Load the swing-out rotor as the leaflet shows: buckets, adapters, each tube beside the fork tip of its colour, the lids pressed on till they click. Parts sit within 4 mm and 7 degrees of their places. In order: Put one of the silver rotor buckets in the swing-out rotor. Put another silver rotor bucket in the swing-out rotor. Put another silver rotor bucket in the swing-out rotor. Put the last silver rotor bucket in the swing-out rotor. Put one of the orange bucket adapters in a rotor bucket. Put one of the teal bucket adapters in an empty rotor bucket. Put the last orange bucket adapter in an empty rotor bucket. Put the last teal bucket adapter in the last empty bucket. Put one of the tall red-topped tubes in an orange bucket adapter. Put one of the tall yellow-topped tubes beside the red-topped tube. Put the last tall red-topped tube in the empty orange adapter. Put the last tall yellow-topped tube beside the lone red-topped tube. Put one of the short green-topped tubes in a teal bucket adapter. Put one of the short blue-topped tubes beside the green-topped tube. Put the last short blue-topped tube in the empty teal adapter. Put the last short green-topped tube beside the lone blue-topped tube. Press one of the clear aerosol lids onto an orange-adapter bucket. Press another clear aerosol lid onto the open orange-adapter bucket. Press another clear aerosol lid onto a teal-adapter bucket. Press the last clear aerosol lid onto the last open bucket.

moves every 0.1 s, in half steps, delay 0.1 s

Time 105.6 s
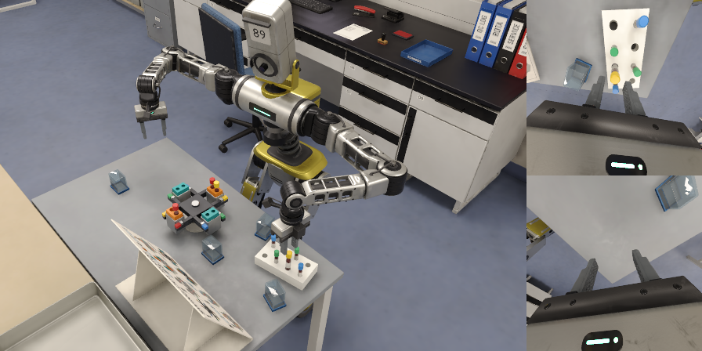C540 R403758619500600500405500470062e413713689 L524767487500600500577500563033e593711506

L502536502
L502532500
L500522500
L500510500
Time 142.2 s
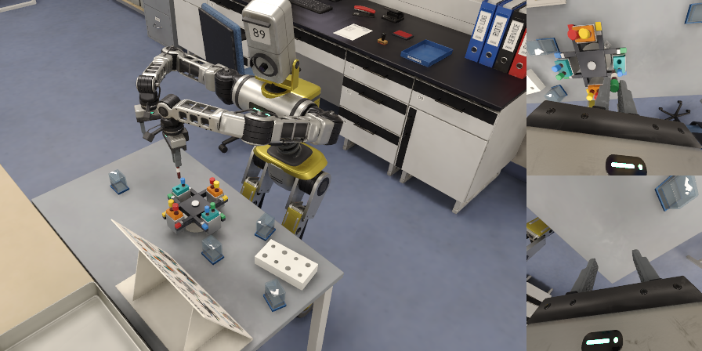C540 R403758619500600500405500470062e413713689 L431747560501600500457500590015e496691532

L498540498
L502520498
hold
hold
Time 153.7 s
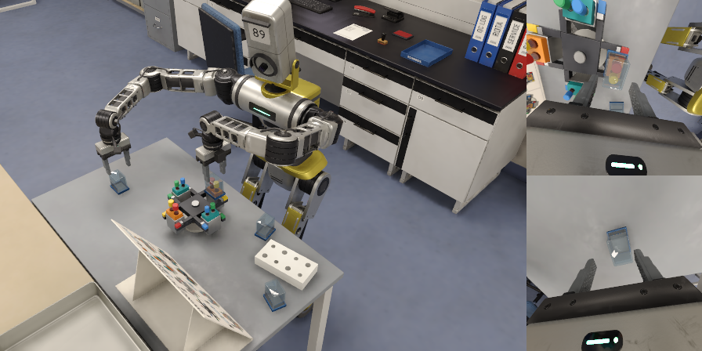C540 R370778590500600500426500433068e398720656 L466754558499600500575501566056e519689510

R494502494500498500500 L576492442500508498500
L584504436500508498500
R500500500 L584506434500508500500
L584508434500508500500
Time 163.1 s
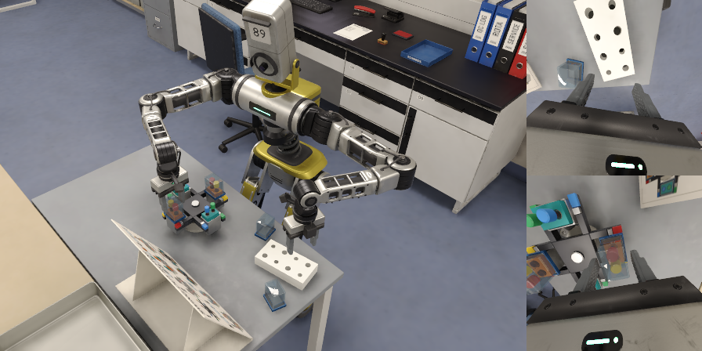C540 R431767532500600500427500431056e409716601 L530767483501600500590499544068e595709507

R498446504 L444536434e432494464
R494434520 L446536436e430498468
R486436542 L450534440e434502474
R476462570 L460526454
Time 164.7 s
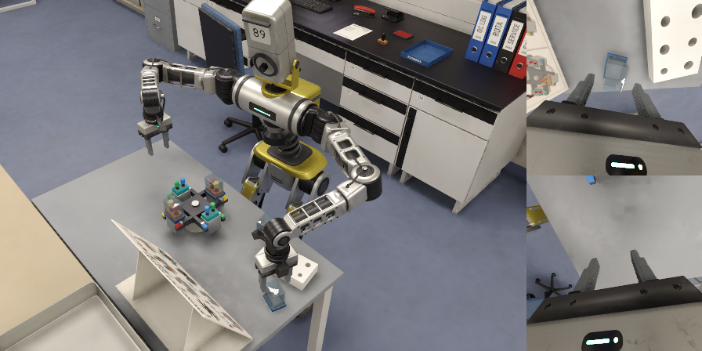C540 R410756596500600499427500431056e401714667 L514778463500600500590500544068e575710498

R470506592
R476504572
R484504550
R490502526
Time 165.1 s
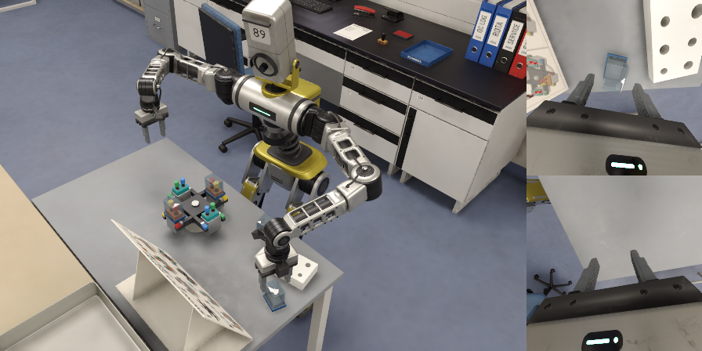C540 R403758616500600500427500431056e413713688 L514778463500600500590500544068e575710498

hold
hold
hold
hold
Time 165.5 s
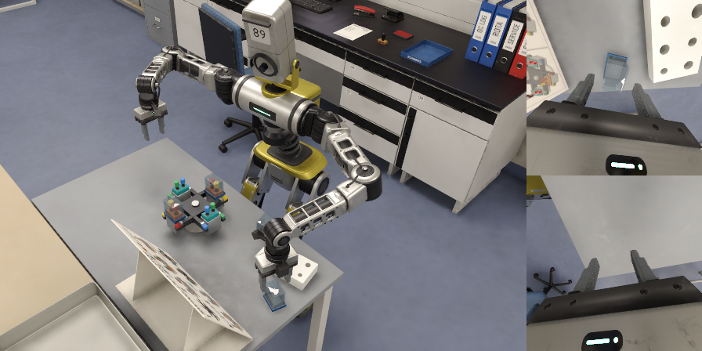C540 R402758618500600500427500431056e413713689 L514778463500600500590500544068e575710498

L500520500
L500540502
L500544502
L500534500
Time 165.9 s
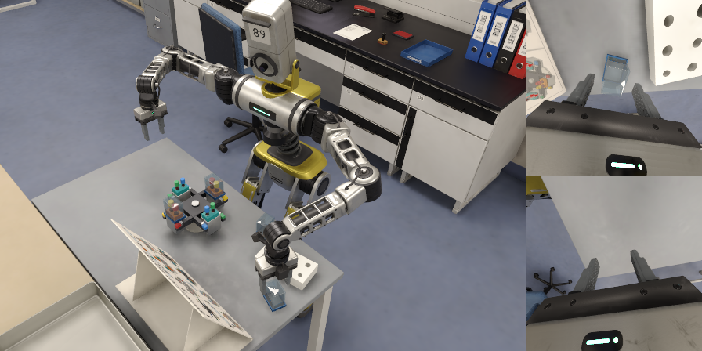C540 R402758618500600500427500431056e413713689 L514784463500600500590500544068e574712498

L500518500
L500506500
hold
L500500500500500500460
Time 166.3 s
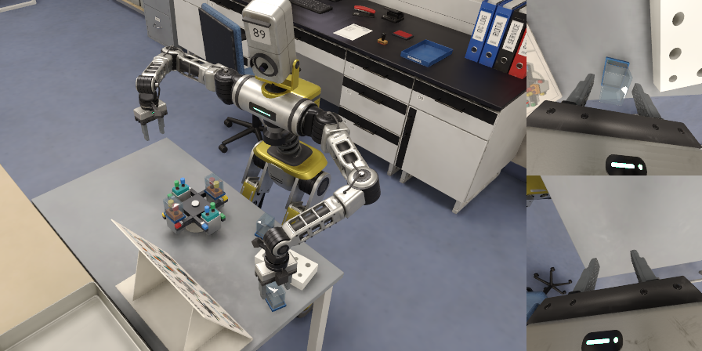C540 R402758618500600500427500431056e413713689 L514787463500600500590500544068e574713498

L500500500500500500460
L500500500500500500462
hold
L498494500500502500500
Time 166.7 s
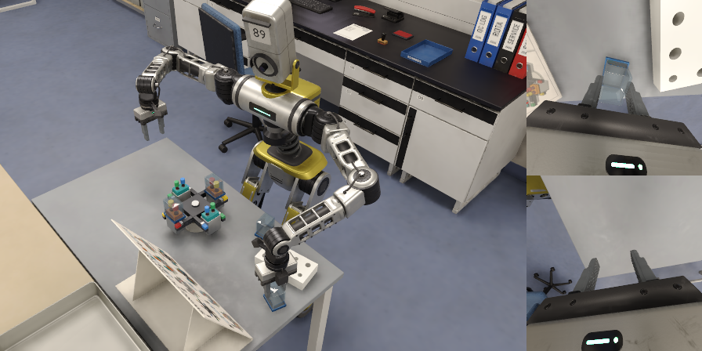C540 R402758618500600500427500431056e413713689 L514787463500600500590500544040e574713498

L498470502500508500500
L492446510500514500500
L476440532500524500500
L458446556500532500500
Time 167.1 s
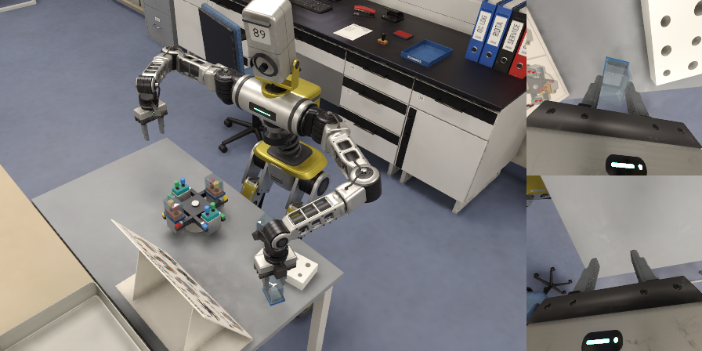C540 R402758618500600500427500431056e413713689 L511778466500600500594500534040e575710498

L446454570500538500500e482474498
L442460574500538500500
L442464576502538500500
L442466578502538500500
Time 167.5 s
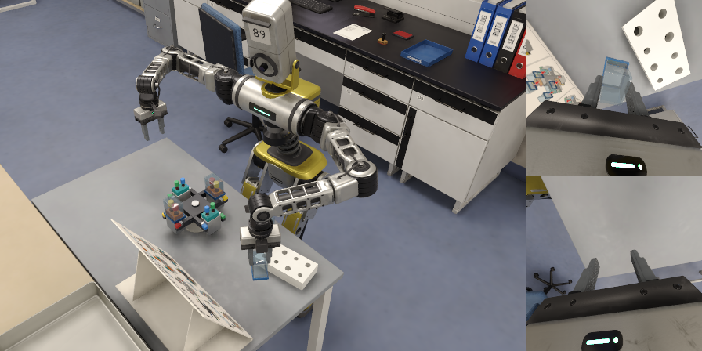C540 R402758618500600500427500431056e413713689 L499769482500600500600500506040e569705497

L442466576500538500500
L442464576500538500500
L442464576502538500500
L442464576502538500500e438472504
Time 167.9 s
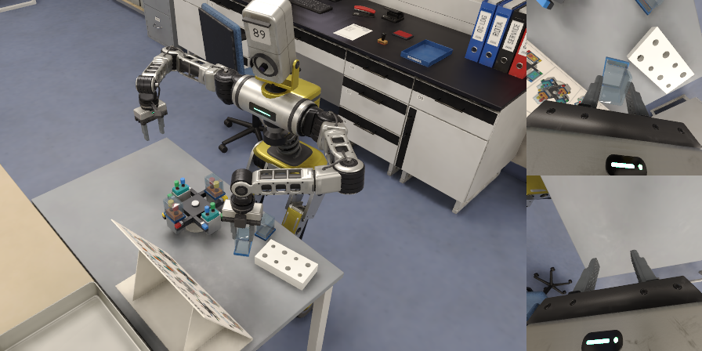C540 R402758618500600500427500431056e413713689 L488762496500600500598500481040e561703497

L442466576500538500500
L442466576500538500500
L442464576500538500500
L442464574500538500500
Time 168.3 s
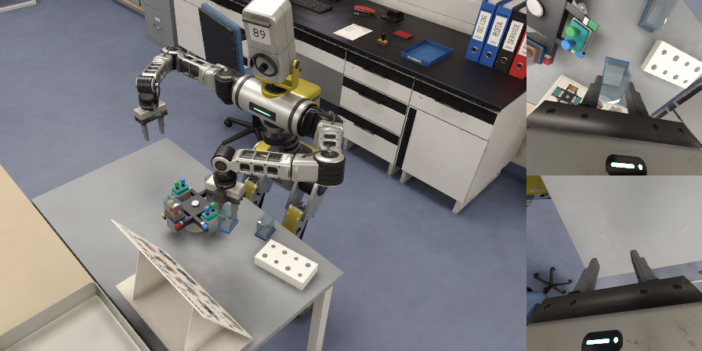C540 R402758618500600500427500431056e413713689 L474753515500600500587500450040e544696499

L444466574500538500500
L448472568500534500500
L460488554502528500500
L472502536502520502500
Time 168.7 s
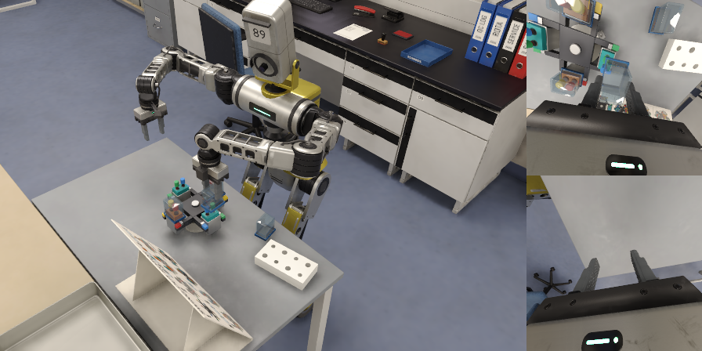C540 R402758619500600500427500431056e413713689 L463748529501600500571499430040e530694503

L486506516500510502500
L496504504
L500502500500500500500
hold
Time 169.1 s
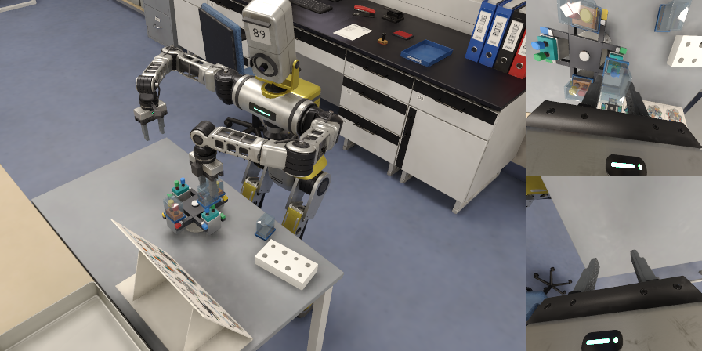C540 R402758618500600500427500431056e413713689 L461749531500600500568500427040e528694504

hold
L502508500
L504520500
L504542500e500512496
L502562500
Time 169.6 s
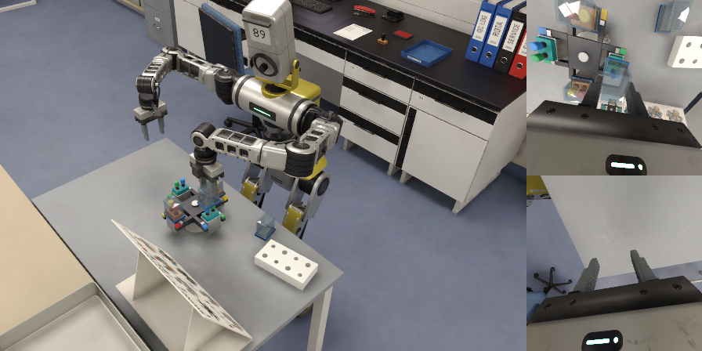C540 R402758618500600500427500431056e413713689 L461751531500600500568500427040e528695504

L500566500
L500560500
L500540502
L500522502
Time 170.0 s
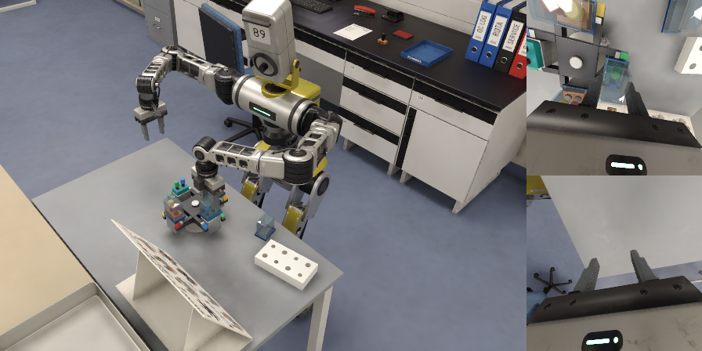C540 R402758618500600500427500431056e413713689 L461764531500600500568500427040e527701503

L502510500
hold
hold
L500516498
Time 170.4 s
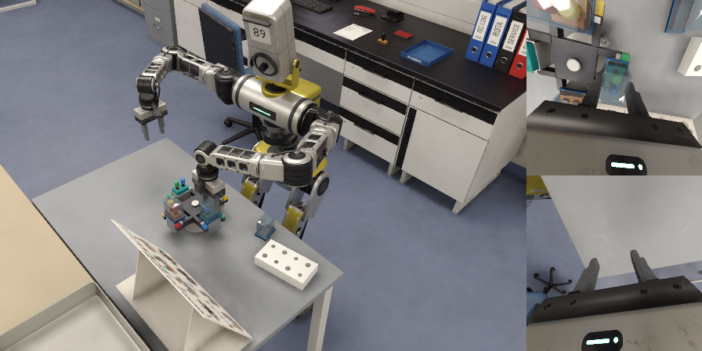C540 R402758618500600500427500431056e413713689 L461766532500600500568500427040e527702502

L500524500
L500532498
L500536500
L502536500
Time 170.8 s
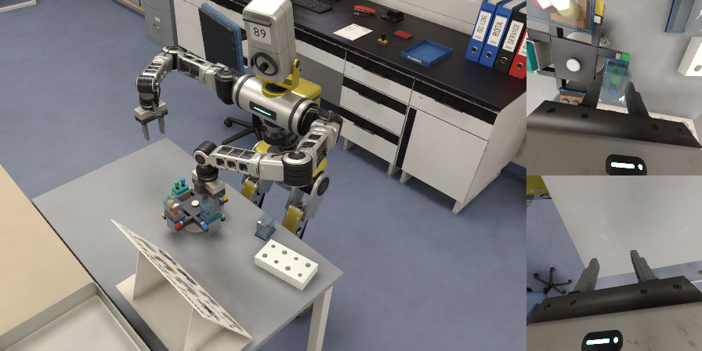C540 R403758619500600500427500431056e413713689 L461767531500600500568500427040e527702503

R498502498 L502534500
L502522500
L502506500
L502496500
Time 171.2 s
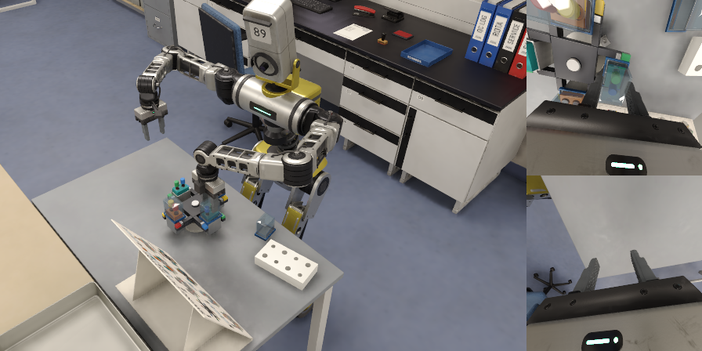C540 R403758619500600500427500431056e413713689 L461767531499600499568500427040e527702503

L502488500
hold
L498492500
hold
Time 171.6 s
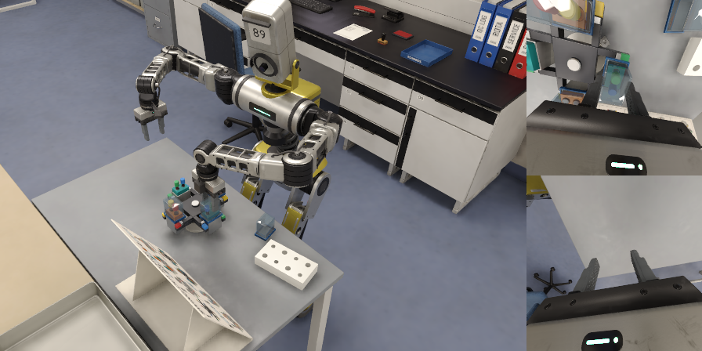C540 R402758619500600500427500431056e413713689 L462766531500600500568500427040e527702502

hold
L500504500
L500508500
L500508500
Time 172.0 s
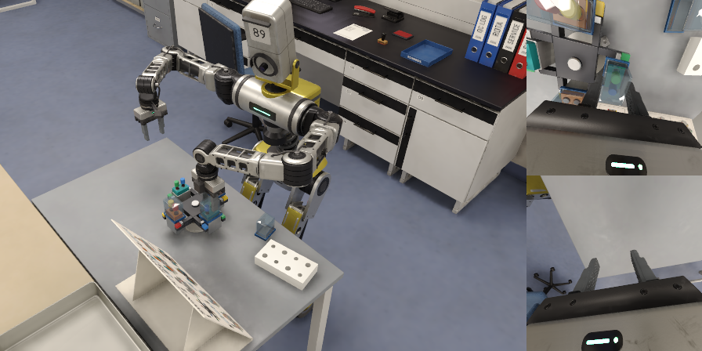C540 R402758618500600500427500431056e413713689 L461766531500600500568500427040e527702503

L500506500500500500516
hold
hold
hold
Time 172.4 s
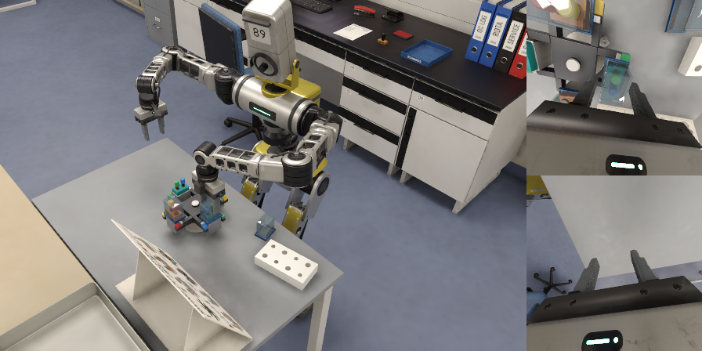C540 R402758618500600500427500431056e413713689 L461767531500600500568500427056e527703502

L502496500
L500474500
L504452500
L526446500500496500500
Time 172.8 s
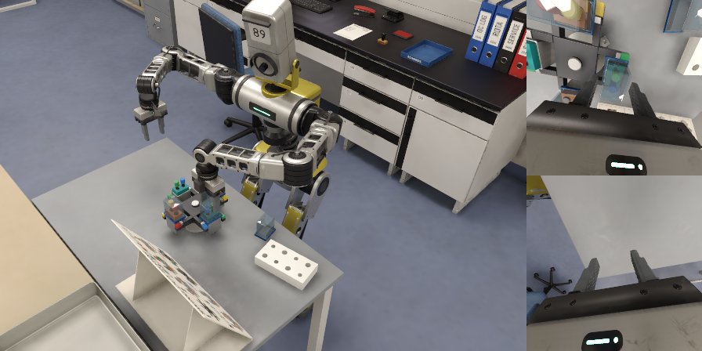C540 R402758618500600500427500431056e413713689 L462762531500600500568500427056e527700503

L552456502500492500512e548468490
L576484502500490500500
L590512502500490500500
L596528502500490498500
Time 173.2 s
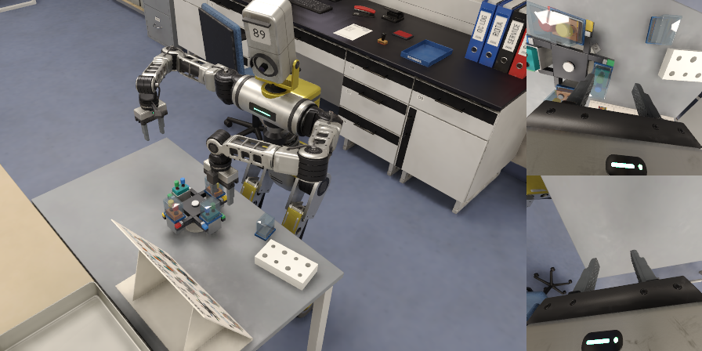C540 R402758619500600500427500431056e413713689 L477758532499600500573500432068e541697499

L596534502500490498500
L596538502502490498500
L592540502502490500500
L580550502500490500500
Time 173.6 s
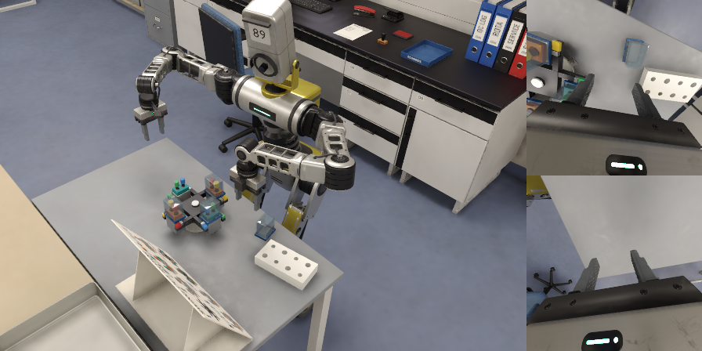C540 R402758618500600500427500431056e413713689 L497766532500600500578500437068e560702497

L564558502500490498500e552524502
L540556500500492498500e528522502
L518544500500494500500
L506526500
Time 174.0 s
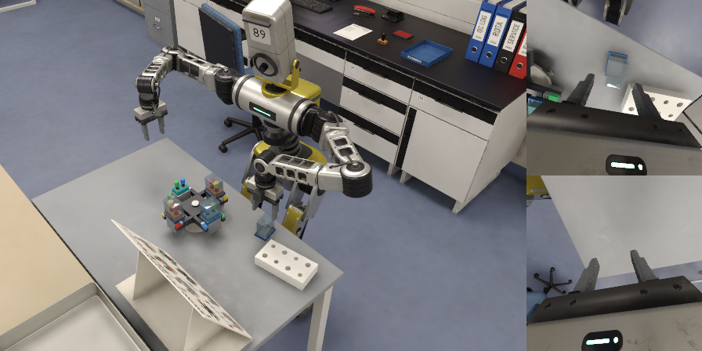C540 R402758618500600500427500431056e413713689 L507777533500600500582500442068e568707497

hold
hold
hold
L500520500
L500540502
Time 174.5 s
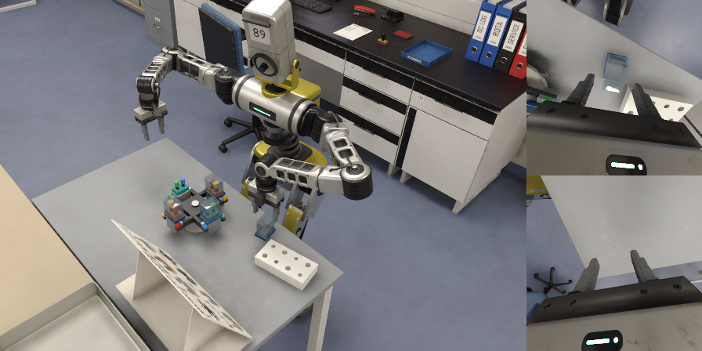C540 R402758619500600500427500431056e413713689 L507778533500600500582500442068e567708497

L500544502
L498534500
L500518500
hold
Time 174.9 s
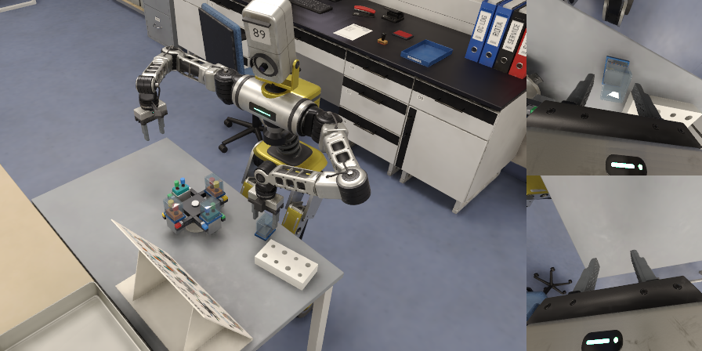C540 R402758619500600500427500431056e413713689 L507787533500600500582500442068e566712496

hold
L500500500500500500460
L500500500500500500460
L500500500500500500472
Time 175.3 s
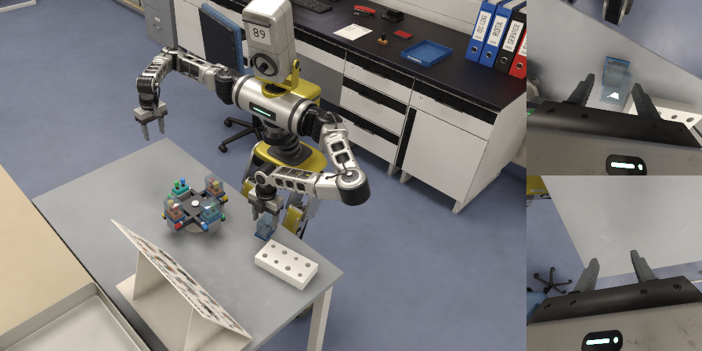C540 R402758619500600500427500431056e413713689 L507787533500600500582500442041e566712496

hold
L500494500
L498470500
L496440502500502500500
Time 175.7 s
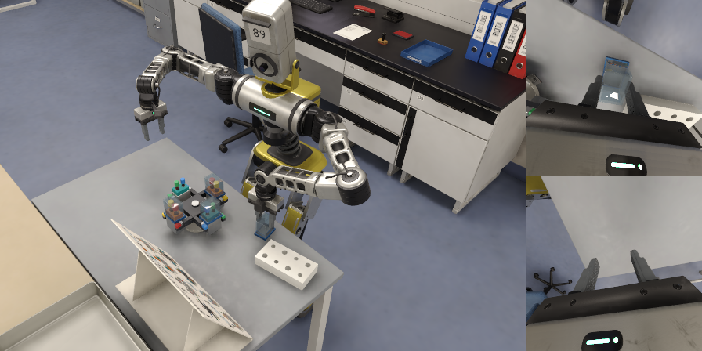C540 R402758618500600500427500431056e413713689 L507784533500600500582500442040e566711496

L490414504500504500500
L480400508500506500500e484444506
L464400514500506498500
L448406520500506498500
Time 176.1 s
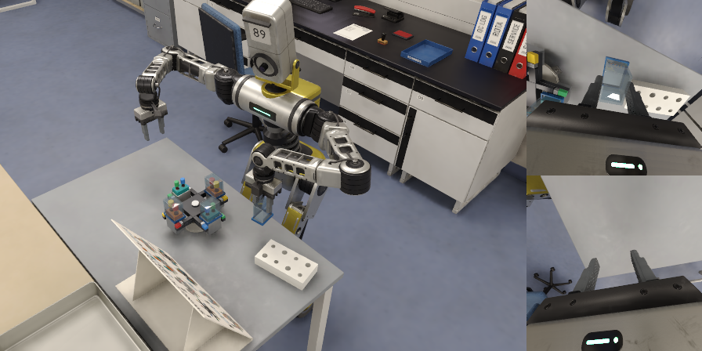C540 R402758618500600500427500431056e413713689 L502764535500600500580500439040e563700497

L432420528500506500500
L420436534500506500500
L410452536500508500500e400462522
L402466538500508500500e398470528
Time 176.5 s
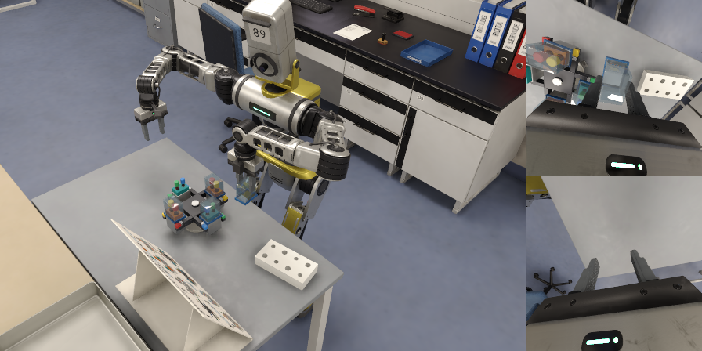C540 R402758619500600500427500431056e413713689 L486749541501600500576499435040e544691500

L400476540500506502500e400480534
L398480542500506502500e402488540
L398482540500506502500e406492546
L398484540500506502500e410496552
